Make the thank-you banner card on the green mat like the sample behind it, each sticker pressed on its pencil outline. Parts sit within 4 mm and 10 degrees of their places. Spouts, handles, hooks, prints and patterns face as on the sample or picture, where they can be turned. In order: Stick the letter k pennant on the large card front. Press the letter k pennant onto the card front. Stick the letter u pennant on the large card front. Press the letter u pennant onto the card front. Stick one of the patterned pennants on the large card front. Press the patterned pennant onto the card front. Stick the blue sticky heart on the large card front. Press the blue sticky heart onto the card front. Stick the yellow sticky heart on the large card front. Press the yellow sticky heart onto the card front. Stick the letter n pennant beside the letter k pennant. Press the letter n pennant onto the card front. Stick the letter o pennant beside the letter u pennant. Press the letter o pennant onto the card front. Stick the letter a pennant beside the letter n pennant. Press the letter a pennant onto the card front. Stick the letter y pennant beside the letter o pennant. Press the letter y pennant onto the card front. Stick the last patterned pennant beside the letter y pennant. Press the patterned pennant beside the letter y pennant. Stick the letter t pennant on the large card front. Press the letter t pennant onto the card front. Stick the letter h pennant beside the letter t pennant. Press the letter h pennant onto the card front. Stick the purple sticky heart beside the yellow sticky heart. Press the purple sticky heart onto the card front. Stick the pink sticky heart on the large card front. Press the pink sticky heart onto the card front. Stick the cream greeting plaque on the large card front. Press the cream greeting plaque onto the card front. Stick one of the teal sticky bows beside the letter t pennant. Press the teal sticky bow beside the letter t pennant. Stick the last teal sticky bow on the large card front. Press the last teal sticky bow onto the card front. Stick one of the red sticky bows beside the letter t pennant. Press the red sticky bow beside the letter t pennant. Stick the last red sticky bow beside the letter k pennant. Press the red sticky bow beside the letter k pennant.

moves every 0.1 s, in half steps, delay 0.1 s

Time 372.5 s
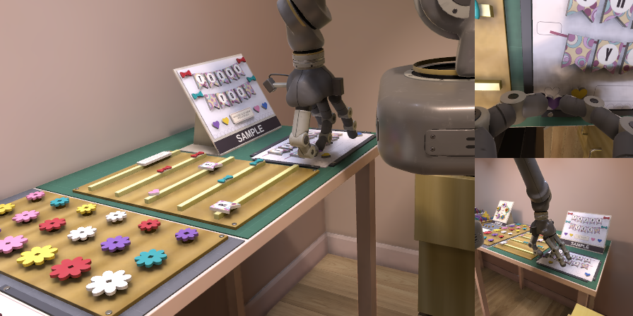C518 R534577489505600507558491581012t500481658i530610667m500516661r470610668e525422435

hold
hold
R498504498
R498510498
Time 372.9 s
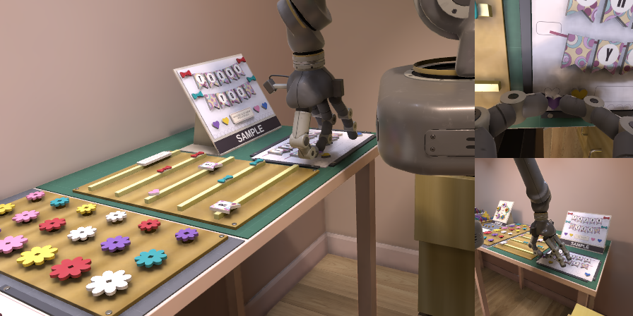C518 R534578489505600508558491581012t500481658i530610667m500516661r470610668e525422436

R498514500
R500512500
R500508500
R500504500
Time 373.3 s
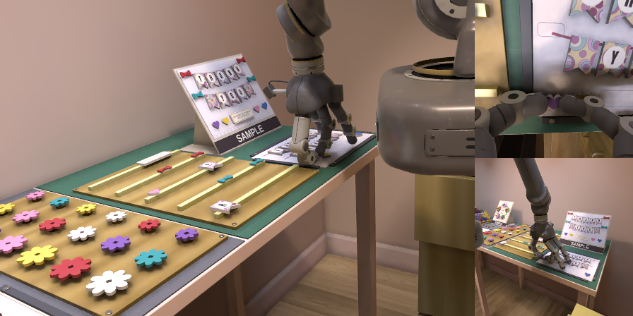C518 R534580489505600508558491581012t500481658i530610667m500516661r470610668e524424438

R500502500
Ri500499501m500497499
Rt500501500m500499500
R500500500t500499500i500501500m500501500
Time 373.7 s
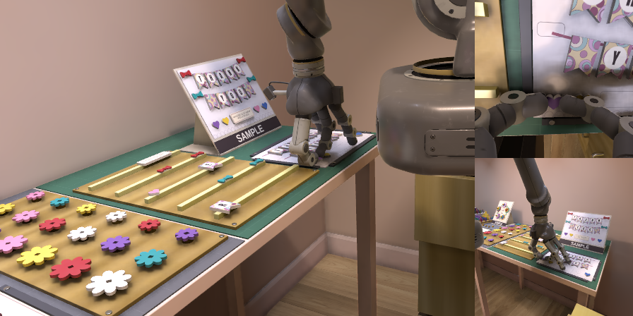C518 R534581489505600508558491581012t500481658i530610668m500516661r470610668e524424439

Rt500498500i500500499m500502500
Rt500496499m500503499
Rt500495500m500504500
Rt500496500i500507496m500504500r500506496
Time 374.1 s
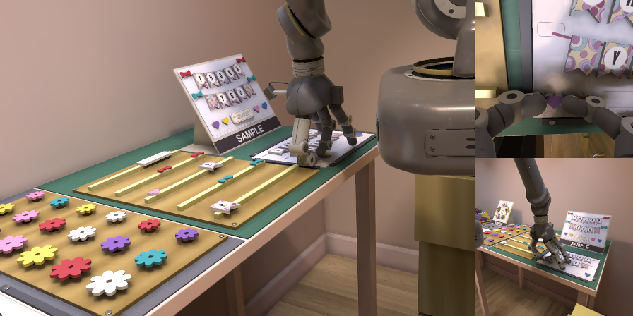C518 R534581489505600508558491581017t500479658i530609668m500519661r470610668e524424439

Rt500498500i500511493m500502500r500510493
Ri500510493r500510493
Rr500507495
Ri500504497r500505496
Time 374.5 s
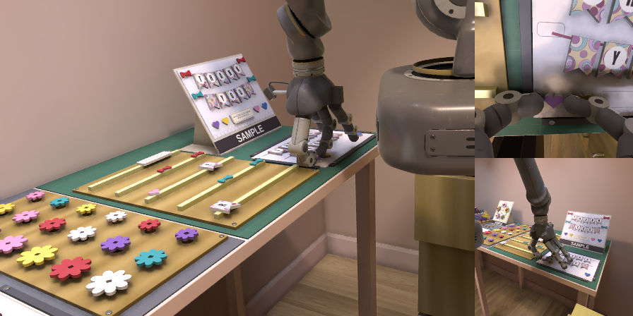C518 R534581489505600508558491581022t500476658i530620661m500522661r470619662e524424439

Ri500503497r500504497
Ri500503498r500503497
hold
Ri500504496
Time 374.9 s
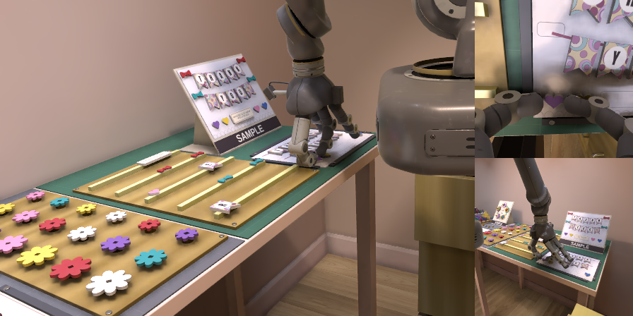C518 R534581489505600508558491581022t500476658i530621660m500521661r470623658e524424439

Ri500503497
R500492500r500503498
R502486502502500498500i500504497r500503498
R511488509504500496500r500503497
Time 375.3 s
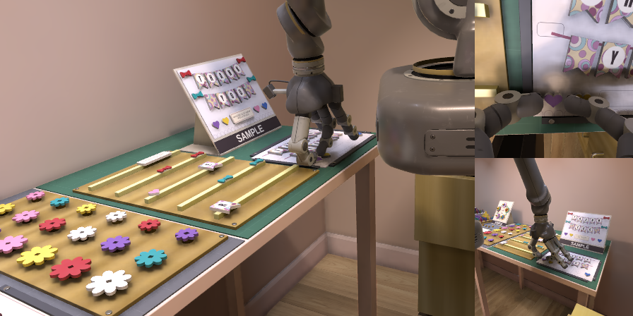C518 R534580489505600508558491581022t500476658i530622660m500521661r470620661e524424438

R520492518506500495500i500503497r500503497
R520500522i500501499r500504496
R518508519r500503497
R511512511r500503497
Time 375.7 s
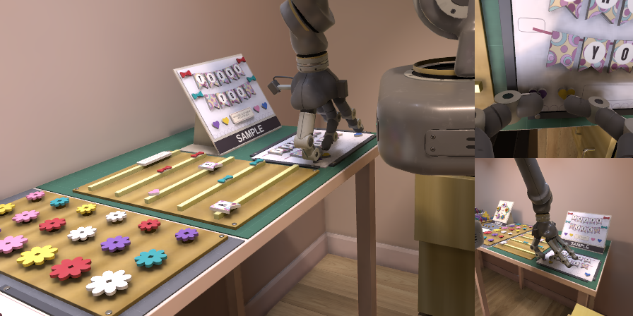C518 R538579493507599511558487580022t500476658i530625657m500521661r470620661e524423438

R502512504r500503497
R500512498r500503497
R500514500r500506494
hold
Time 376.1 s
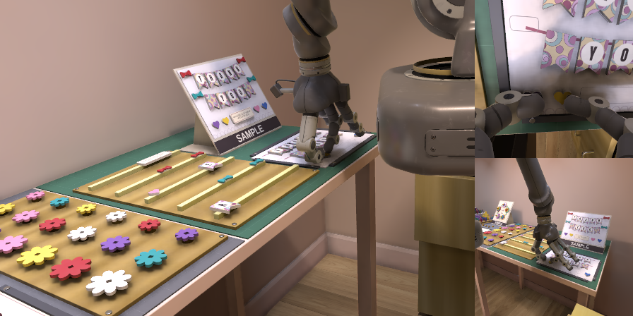C518 R538581494507599511558487580021t500478656i530625657m500521661r470618663e525425441

Rt500498503
Rt500498504
Rt500497505
R502508502
R502498502t500496505
R500486500t500497504m500499500
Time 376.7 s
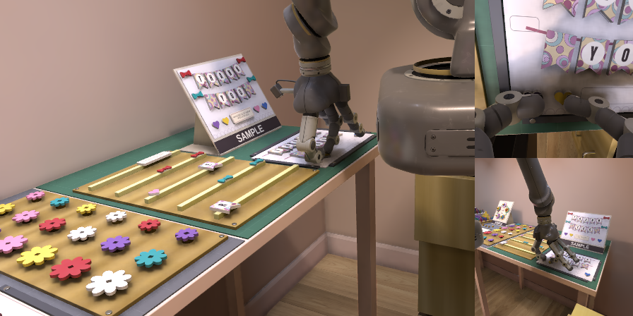C518 R538581494506599510558488580021t500478656i530625657m500521661r470619662e525425442

R492466495t500500501
R477450488
R452448476e502478428
R427456466e510478433
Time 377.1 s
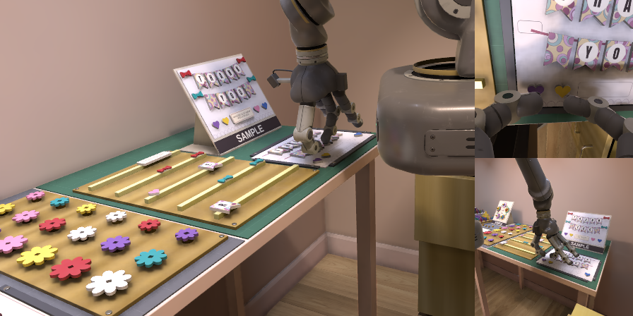C518 R536574493507599511558487580022t500476659i530625657m500521661r470619662e525421433

R412470461498500500500t500501499
R408482458
R404492456496500502500
R406496456496500502500
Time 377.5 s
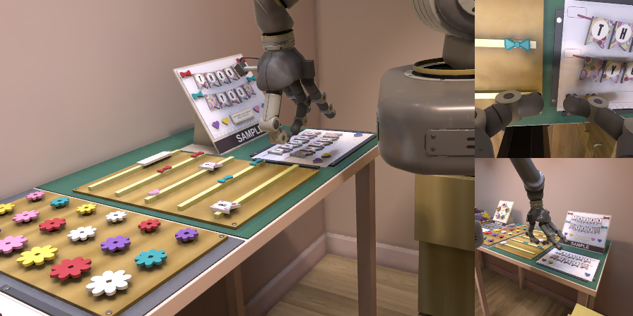C518 R518566485507599510558488580021t500477658i530625657m500521661r470619662e525419419

R408498458494500505500
R406500456494500505500
R406500456494500505500
R406500456494500505500
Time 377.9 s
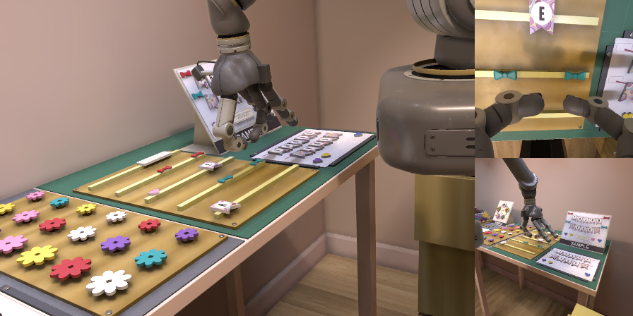C518 R497566475505600507559491580021t500477658i530625657m500521661r470619662e519421411

R406502456494500505500
R408504456494500505500
R408506456
R410510460496500504500
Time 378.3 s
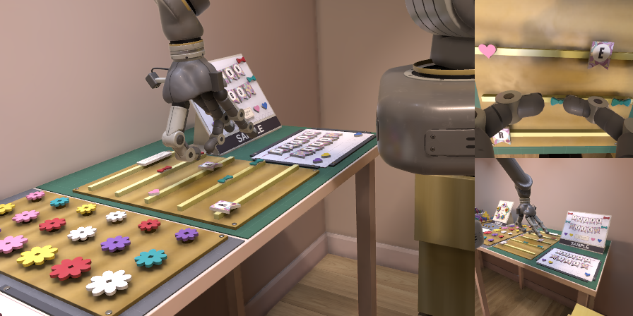C518 R476566465503600503559496581021t500477658i530625657m500521661r470619662e513426406

R418520463496500504500
R435526471496500504500
R460526481
R483520493
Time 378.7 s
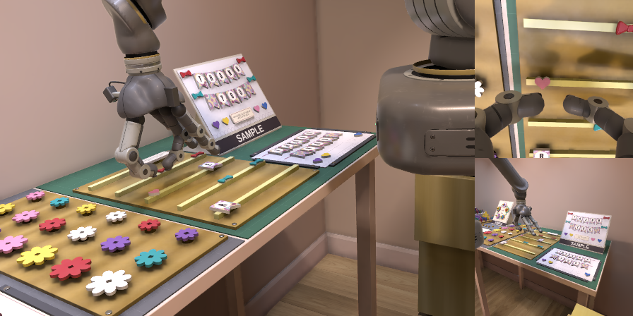C518 R459570456501600501559499581020t500477658i530625657m500521661r470619662e505433402

R496512498
hold
hold
hold
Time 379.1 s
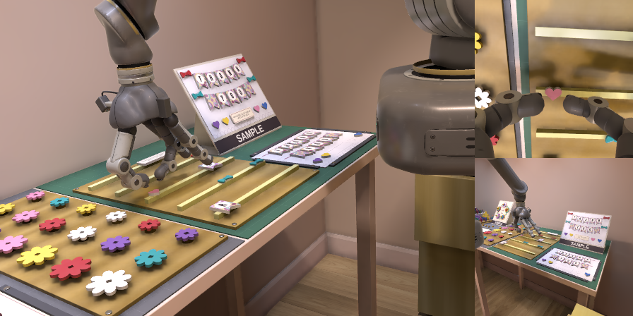C518 R456573455500600501559499581020t500477658i530625657m500521661r470619662e503435402

R500508500
R500518500
R500520500
R500518500
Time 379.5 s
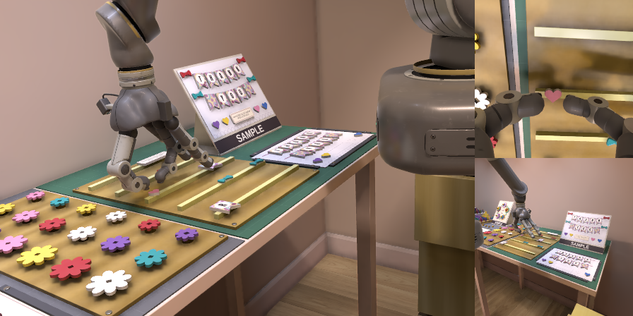C518 R456575455500600501559500581020t500477658i530625657m500521661r470619662e502436403

R500512500
R500508500
hold
hold
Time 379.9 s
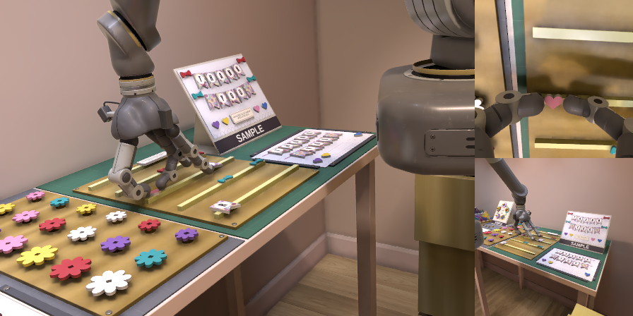C518 R456578455500600501559500581020t500477658i530625657m500521661r470619662e500437403

Rt500504500m500495499
Rt500505500
Rm500495500
Rt500499500m500499500
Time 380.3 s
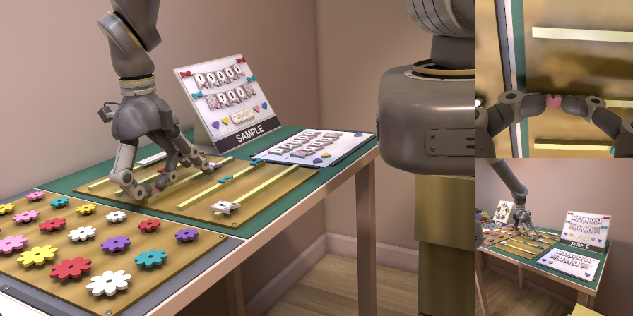C518 R456578455500600501559500581016t500479658i530625657m500518660r470619662e500437403

Rt500501498i500497503m500495497r500504496
Ri500494505r500502498
Rt500503498i500494505m500495497r500501499
R500498500m500495498r500501499
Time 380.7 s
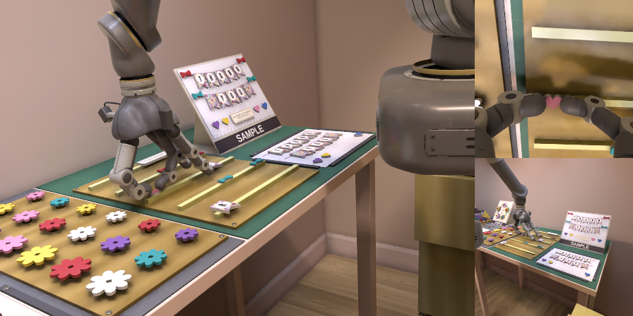C518 R456578455500600501559500581015t500479658i530621660m500517660r470617663e500437403

Rt500504499i500494505m500494498r500501499
R500496500502500500500t500505498i500493505m500493497r500500499
R500494500502500498500i500493505m500492497r500500499
R498496500502500498500t500506497m500491496r500500499
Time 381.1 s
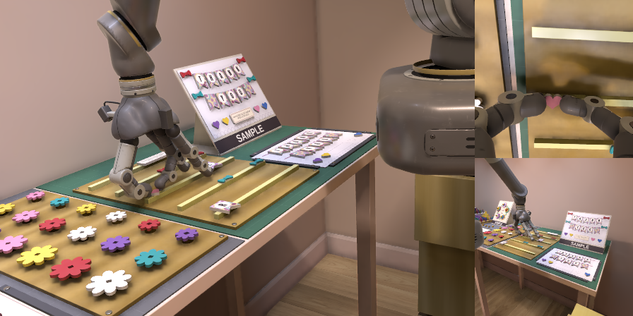C518 R456578455500600501559499581014t500479658i530614666m500517660r470613667e501437403

R498496498t500506497i500494504m500491496r500501499
R500498498t500506497i500492505r500501499
Rt500505498i500492505r500501499
Ri500493504m500495499r500501499
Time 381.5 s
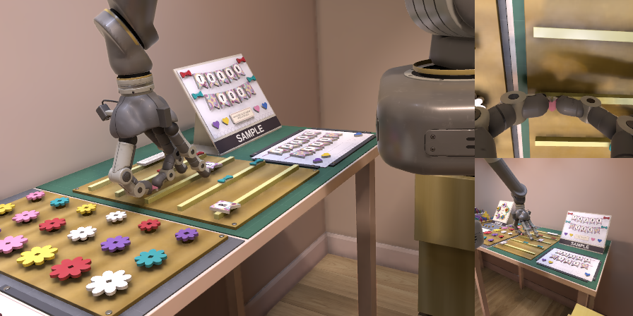C518 R456577455501600502559498581007t500482657i530607670m500513659r470608670e501437402

Rt500503499i500493503m500497499r500502499
Rt500501500i500496502m500499500r500504497
R500494500i500501499r500507495
R502484502i500507496m500499500r500509494
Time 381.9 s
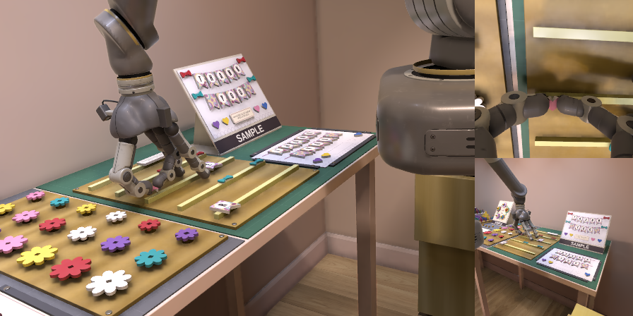C518 R456577455501600502559498581008t500482658i530600674m500514660r470606672e501437402

R509472507i500510494m500499500r500511492
R521464514t500500499i500511493r500511492
R545462528i500511493m500499499r500509493
R566468544i500509494r500508494
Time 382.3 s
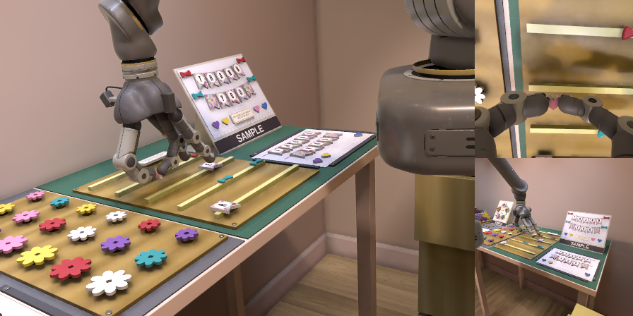C518 R460571457501600502559498581010t500482658i530610668m500515661r470614666e504434402

R579476555502500498500t500501500i500507495m500499499r500506495
R585486555t500501500i500505496r500505496
R587494555
R587498557i500501499m500497498
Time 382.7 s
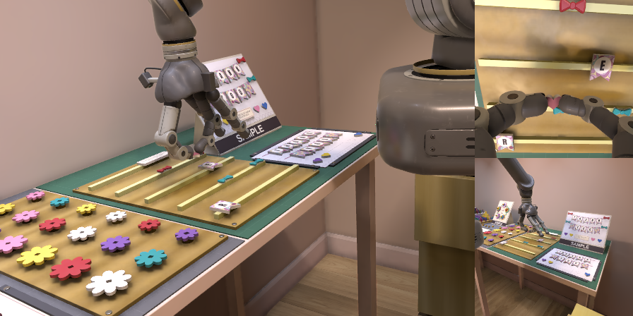C518 R477566469501600503559497581012t500481658i530619662m500516661r470621660e512426408

R585500559502500498500t500502499i500499501r500499500
R585500557i500498502r500498501
R585498557502500498500i500497503r500498501
R587500557502500498500t500503499i500495504m500496499r500494504
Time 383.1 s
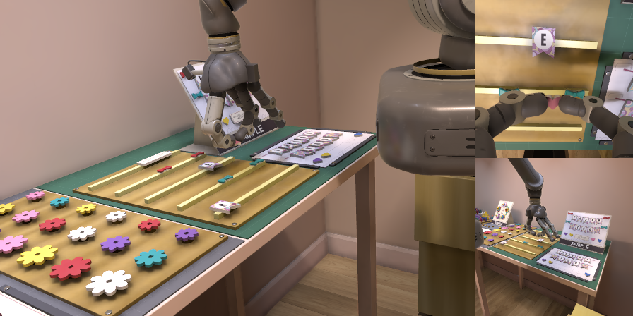C518 R496566482502600503559496581012t500481658i530618662m500515660r470620661e518423417

R587500557i500495504m500496498r500494505
R585500557502500498500
R585500559504500498500t500502499i500497502m500497498r500495504
R587500557i500499500r500497502
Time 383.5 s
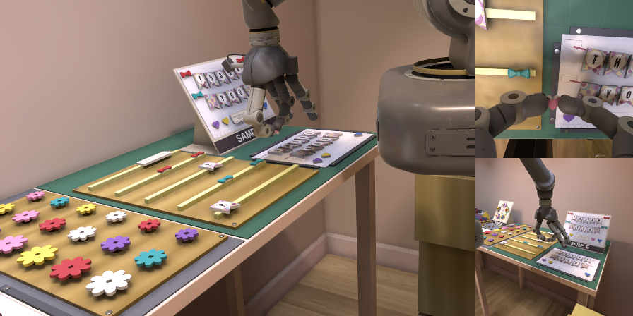C518 R516566495502600505559495581010t500481658i530613666m500515660r470614665e523421427

R587500555502500498500t500501499i500500499m500498499r500499500
R587500557502500496500i500502498r500502498
R585502557504500496500i500503498r500504497
R583506557i500504498
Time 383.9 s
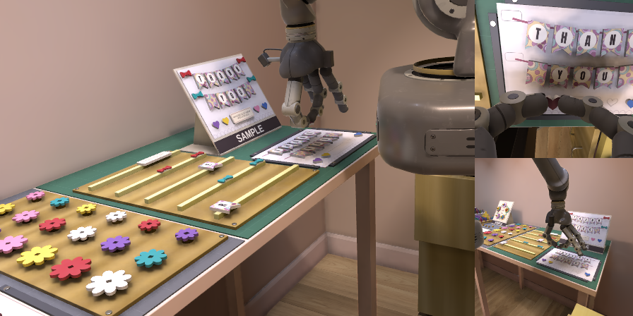C518 R535566507504600506558493581011t500481658i530613666m500515660r470613666e528422438

R585514557i500503498r500503498
R581522555
R568534544
R551542534504500498500
